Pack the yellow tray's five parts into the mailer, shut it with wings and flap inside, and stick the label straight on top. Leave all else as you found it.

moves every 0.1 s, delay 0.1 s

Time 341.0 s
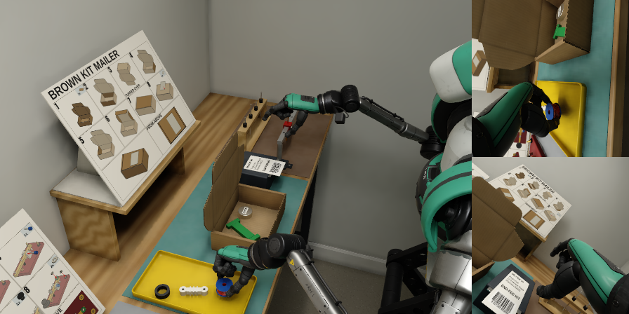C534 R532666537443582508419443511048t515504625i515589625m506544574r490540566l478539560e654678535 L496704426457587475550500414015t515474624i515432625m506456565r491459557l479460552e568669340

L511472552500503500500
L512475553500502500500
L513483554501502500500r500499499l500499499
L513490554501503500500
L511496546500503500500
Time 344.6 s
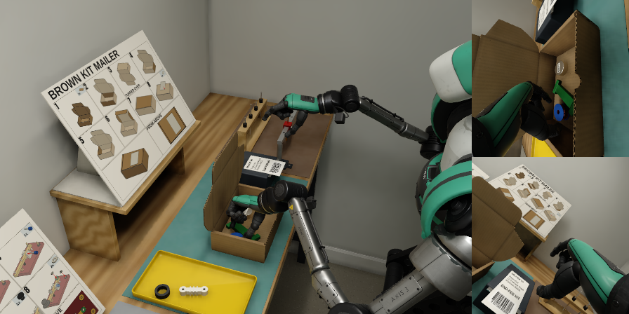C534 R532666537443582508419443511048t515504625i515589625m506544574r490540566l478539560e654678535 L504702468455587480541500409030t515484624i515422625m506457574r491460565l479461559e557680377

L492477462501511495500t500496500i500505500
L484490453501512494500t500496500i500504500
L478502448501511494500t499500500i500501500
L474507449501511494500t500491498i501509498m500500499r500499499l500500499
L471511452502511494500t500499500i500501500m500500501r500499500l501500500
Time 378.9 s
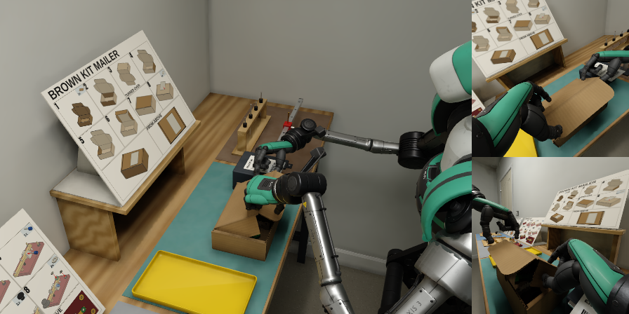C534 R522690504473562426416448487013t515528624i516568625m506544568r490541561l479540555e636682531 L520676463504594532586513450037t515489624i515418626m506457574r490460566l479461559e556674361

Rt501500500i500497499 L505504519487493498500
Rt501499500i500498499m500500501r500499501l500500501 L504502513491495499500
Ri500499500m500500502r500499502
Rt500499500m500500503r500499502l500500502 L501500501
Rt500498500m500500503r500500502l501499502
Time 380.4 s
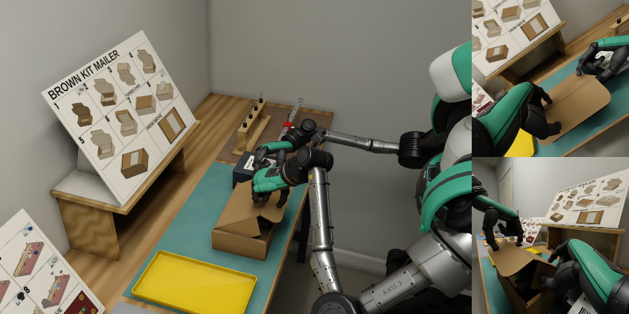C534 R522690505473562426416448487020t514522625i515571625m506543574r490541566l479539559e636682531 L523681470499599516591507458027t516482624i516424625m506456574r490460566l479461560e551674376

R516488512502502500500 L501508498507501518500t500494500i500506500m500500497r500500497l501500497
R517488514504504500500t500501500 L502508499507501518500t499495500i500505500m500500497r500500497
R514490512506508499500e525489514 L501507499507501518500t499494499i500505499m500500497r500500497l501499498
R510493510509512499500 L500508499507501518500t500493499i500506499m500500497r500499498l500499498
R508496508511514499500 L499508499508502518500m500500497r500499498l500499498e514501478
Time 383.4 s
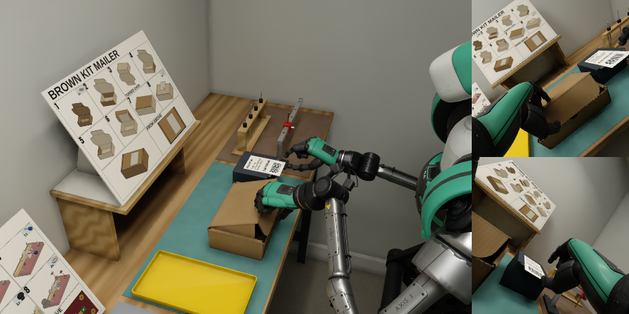C534 R544689524430562534442422523017t515524625i515569626m506543574r490541566l479539560e672690480 L524688469479594525582531453031t515482624i514416625m507457574r490459564l478460558e555674363

Li502510500
L500502501i502511500l501501501
L501502500i502511500
L501501500i502511500
Li502511500
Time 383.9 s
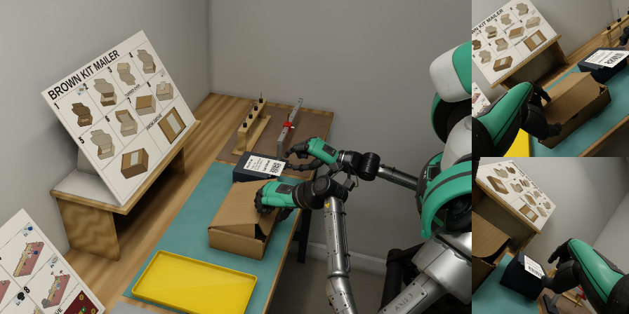C534 R544689524430562534442422523017t515524625i515569626m506543574r490541566l479539560e672690480 L524688469480595524583530453033t515485624i515418625m507456574r490459566l479461559e555674363

L500501500i501511500
L500501500
L500501500
Li501508499
hold
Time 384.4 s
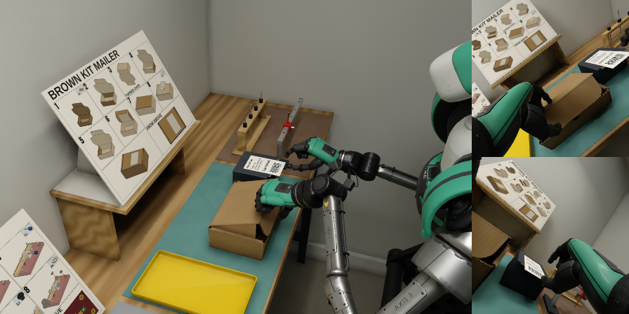C534 R544689524430562534442422523017t515524625i515569626m506543574r490541566l479539560e672690480 L523687469480595524583530452031t515485624i515423626m507456574r490459566l479461560e555674363

hold
Li500506499
hold
Li500504500
L501503500501499501500t500495499i500506499m500500499
L501503501503498504500t500492499i500508499m500500497r500500498l500500498
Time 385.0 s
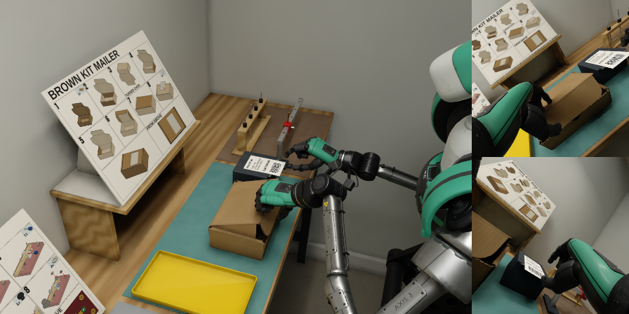C534 R544689524430562534442422523017t515524625i515569626m506543574r490541566l479539560e672690480 L523687469480595524583529452030t515485624i515423625m507456574r490459566l479461560e555674363

L502504501505498508500r500500497l500500497
L502505500506498512500m500500497r500500497
L501506499508499514500t500503501i500501500m500500503r500500502l500500502
L501506499508501515500r500500502l500500502
L500506499508502516500r500500502
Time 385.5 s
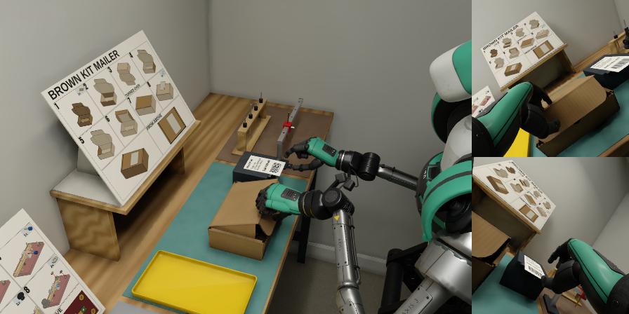C534 R544689524430562534442422523017t515524625i515569626m506543574r490541566l479539560e672690480 L523688470463586534577549459024t515480624i515425625m507457573r490460565l478461558e559676360

L499505500508502516500t500499500r500500501l501500501
L497505500508503516500t499499500e511501488
L497505500508504516500
L496504500508504515500t500494499i501505499m500500499r500500499l500500499
L497504500507504513500t501487498i501512498m500500497r500500497l500500498
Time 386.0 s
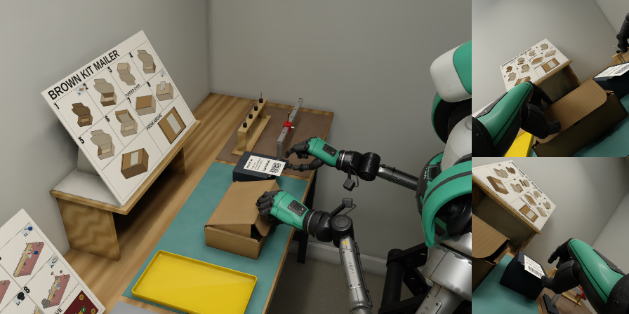C534 R544689524430562534442422523017t515524625i515569626m506543574r490541566l479539560e672690480 L522689470445570546560571464025t515480624i515426625m507456575r490460566l479461560e566677353

L498503500505503510500t502483496i502516497l500500497
L498502500503502507500t501493499i501507499m500500497r500500497
Lt499500500i500501500m500500497r500500497l501499497
Lt499502501m500500497r500500497
Lt499513503i499491502m499500502r500500502l500501503
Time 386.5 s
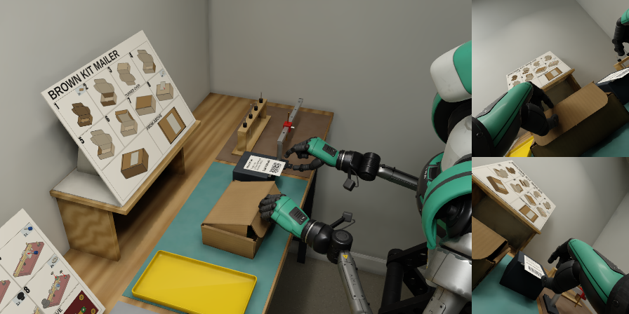C534 R544689524430562534442422523017t515524625i515569626m506543574r490541566l479539560e672690480 L521690471438557554547582467006t516467622i516437623m507456570r490460562l479461556e569678351

Lt498516503i499491502m499500502l500501503
L500500500t498517502m500500502
Lt498513501m500500502r500500502l500500502
Lt498508500r500500502
Lm500500502
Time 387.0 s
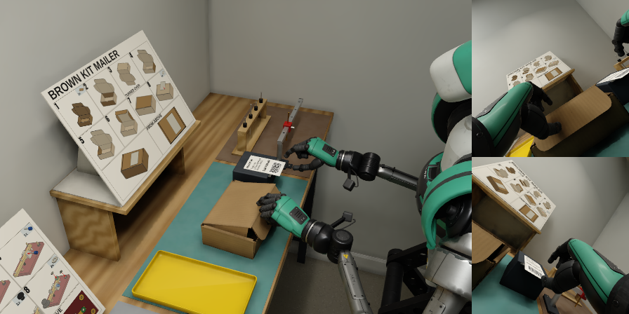C534 R544689524430562534442422523017t515524625i515569626m506543574r490541566l479539560e672690480 L521690471438557554547582467026t515483625i515427626m506457572r490460564l479461558e569678351

Lt499502500m500500502
L499500500t499499500
L498500500t499498500
L497500500501500501500t500497500
L497500500t500496500
L497500501t500495500
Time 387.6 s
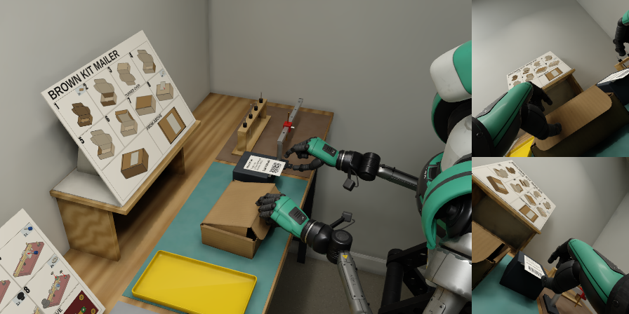C534 R544689524430562534442422523017t515524625i515569626m506543574r490541566l479539560e672690480 L521690470438556554547582468027t515484625i515427626m506457574r490460566l479461560e569678351

Lt500495500
hold
Lt500496499
hold
hold
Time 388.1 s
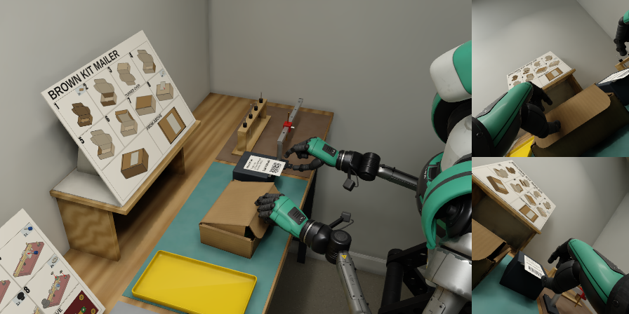C534 R544689524430562534442422523017t515524625i515569626m506543574r490541566l479539560e672690480 L520689471437556554546583468022t515479624i515427626m506457574r490460566l479461560e569678351

Lt499499500
L500499499501501501500t499504500i500496500
L502498497501503501500t499511500i500490500
L504495493502505502500t500517500i500488500
L507492488503508504500t500516500
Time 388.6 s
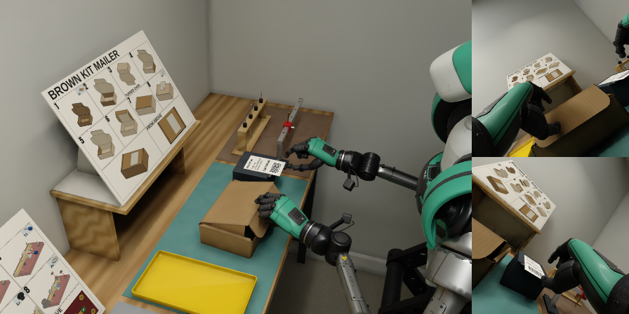C534 R544689524430562534442422523017t515524625i515569626m506543574r490541566l479539560e672690480 L521689470438555556545583468027t514482624i515423626m506457574r490460566l479461560e569677350

L509489485504510505500t500512499
L510488485504511505500
L509489487504510504500t500499500
L507493490503508503500t501495501
L505495493502505502500t501494501
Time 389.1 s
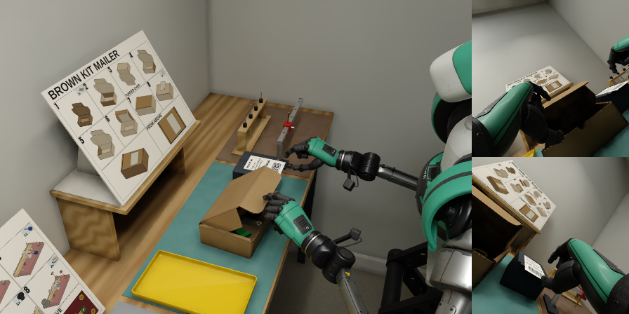C534 R544689524430562534442422523017t515524625i515569626m506543574r490541566l479539560e672690480 L526683463445547569533588467047t515498624i515414626m506457574r490460566l479461560e569669339

hold
Lt500498500
hold
hold
L498497501498500498500
L497493503496499495500t500494500i500505500m500500499r500500499l500499499
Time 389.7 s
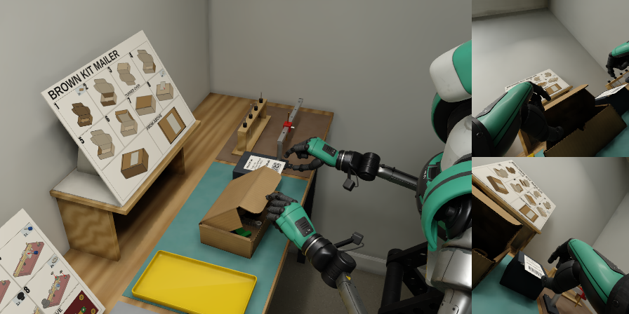C534 R544689524430562534442422523017t515524625i515569626m506543574r490541566l479539560e672690480 L526683462446545571531589467042t515492624i515414626m506457574r490460566l479461560e569666337

L495487505494498490500t500499500i500501500m500499500r500500501l500499500
L495484506492497486500t500494500i500505500m500500499r500500499
L495482507490497485500t500502500i500498500m500500501r500500501
L495482508489497484500t500501500i500500499
L494485508488497484500i500499500l501501500
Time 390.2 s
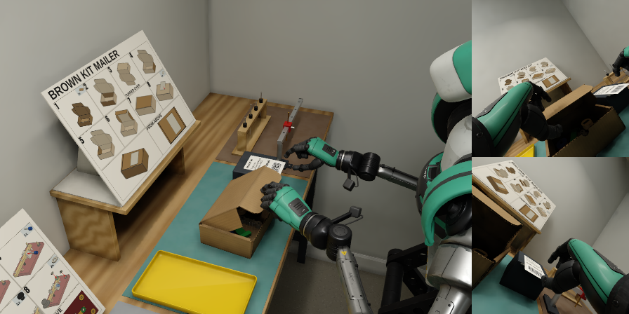C534 R544689524430562534442422523017t515524625i515569626m506543574r490541566l479539560e672690480 L524676465455564562549576457038t515489624i515417626m506456574r490460566l478460559e563663338

L493487508488497483500
L492491508488497483500
L491493508489497483500e474488523
L491495508489496484500e475489525
L490494508489496484500
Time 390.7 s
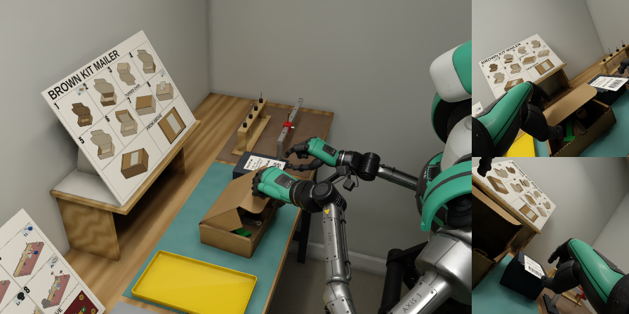C534 R544689524430562534442422523017t515524625i515569626m506543574r490541566l479539560e672690480 L520672468473586544570549447039t515490624i515417626m506456575r490460566l479461560e550657348

L490495508489497484500
L490495508489497484500t500499500
L489498509489497484500t500494500i500505500m500500499r500500499
L488500509489497484500t500498500i500501500r499500500
L486502509489497484500t500493499i500507499m500500499r500500499
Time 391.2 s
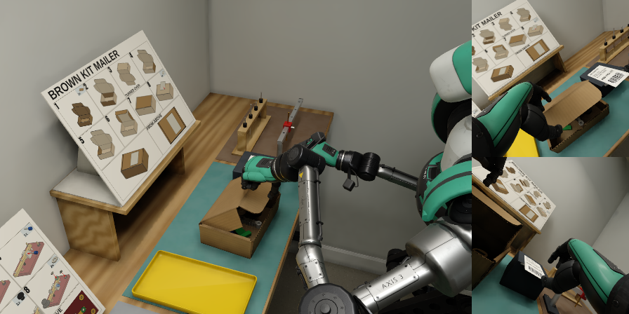C534 R544689524430562534442422523017t515524625i515569626m506543574r490541566l479539560e672690480 L516671472497597524582517445034t515487624i515420626m506456574r490460566l479461560e540653362

L486504508489496484500t500499500i500501500r500500501
L488505507491497486500r500500501
L491507506493497490500i500498500m500500501r500499500
L498510502497498498500r500500499
L504513499501499506500t500499500i500501500
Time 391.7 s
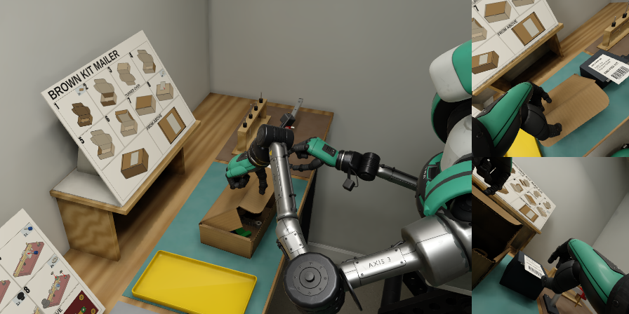C534 R543689524430562534442422523017t515524625i515569626m506543574r490541566l479539560e672690480 L511674475519598509585488449032t515486624i515421625m506456574r490460566l479461560e535650376

L507514496505500512500
L507512496507501516500
L506511496508501517500
L505510497508500517500t500497500i500502500e510508478
L503510498509500517500t500494499i501506499m500500499
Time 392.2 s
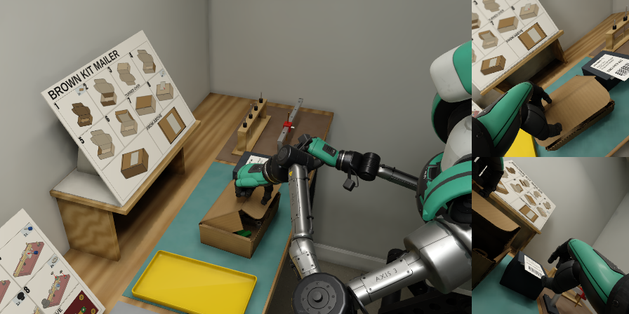C534 R544689524430562534442422523017t515524625i515569626m506543574r490541566l479539560e672690480 L513680474496598519585513449031t516485624i515422626m506456575r490460566l479461559e539655369

L502509499509501518500t500486498i501513498m500500497r500500498l500499498
L502509499509502518500t501477495i502521495r500500497l500500497
L501508499510502518500t501482497i502516497m500500497r500500497l501500497
L500508499510502517500t500494499i500503499m500500497r500500497l501500498
L499509499510502517500t499503501i499495502l500500498
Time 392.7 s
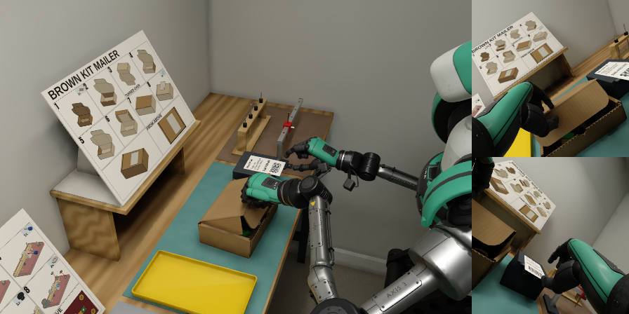C534 R544689524430562534442422523017t515524625i515569626m506543574r490541566l479539560e672690480 L513683474470589534576543452007t516470622i517440622m506456571r490460563l479461557e545660360

L499510499510503517500t499506502i499493502m500500499r500500499l500499500
L500510499509503516500t499508502i499492502m500500502r500500502l500500502
L500509499507503513500t499507501i499492501l500500504
L499508499505502509500t499505501m500500502r500500502
Lt499504500m500500502r500500502
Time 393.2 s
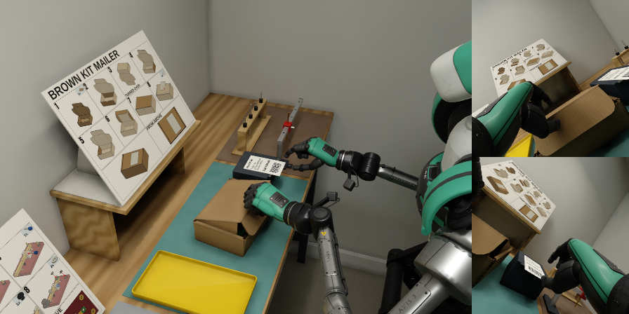C534 R544689524430562534442422523017t515524625i515569626m506543574r490541566l479539560e672690480 L513686474451572549559569458019t516477624i516430625m506456571r490460563l479461557e553667354

Lm500500502r500500502l500500501
Lm500500502
Lt498501500
Lt498505500i500496500m500500501
L498501501499500498500t498512500i500491500e496497501
L498500502498500496500t498519500i500486500e493495503
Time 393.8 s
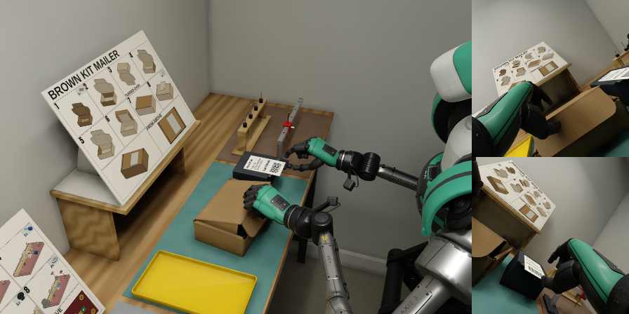C534 R544689524430562534442422523017t515524625i515569626m506543574r490541566l479539560e672690480 L513687474449569551556572459025t516481624i515426625m506457574r490460565l479461560e554668353

L498498503496499492500t499524499i500484500
L498498504493499489500t500526497i500483500
L499497505492499487500t501522495i500488500
L500497506492500487500t501511496i500491499
L500497506492500487500t501502499
